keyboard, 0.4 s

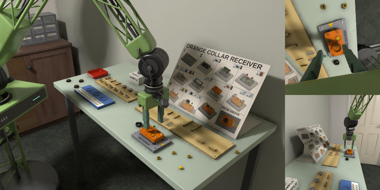R 35 526 780, 0 100 0, -79 0 -62, 58. Camera 1410, -1 46 89, 100 1 0

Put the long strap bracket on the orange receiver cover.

> d36 r1 w77 q1
